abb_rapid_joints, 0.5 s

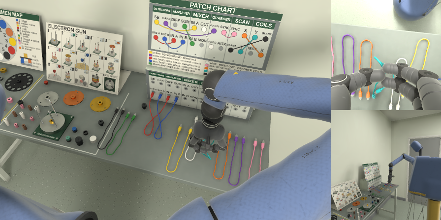R joints 114 49 -129 126 -65 -2 69, 616 -294 956, 5 0 -100, -5 100 -1, 0, tips 0 -13 158, 15 3 160, -15 2 160. Torso joints 752. Base. Camera 24 -310 1843, 63 19 -75, 29 -96 0
MoveAbsJ [114.1,49.3,-128.6,126.0,-64.5,-1.9,68.9], vmax, fine, tool0;
g_MoveTo 0.0;
Set_thumb [0.0,-12.5,157.8];
Set_index [15.2,2.7,159.7];
Set_middle [-15.2,1.7,159.7];
Set_torso [751.9];
Set_base [0.0,0.0,0.0];

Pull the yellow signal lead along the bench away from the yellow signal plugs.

MoveAbsJ [104.9,50.4,-129.4,127.6,-61.3,-11.7,68.7], vmax, fine, tool0;
g_MoveTo 0.4;
Set_thumb [0.0,-9.5,156.0];
Set_index [15.2,-0.1,157.7];
Set_middle [-15.2,-1.0,158.0];
Set_base [-0.1,0.0,0.0];
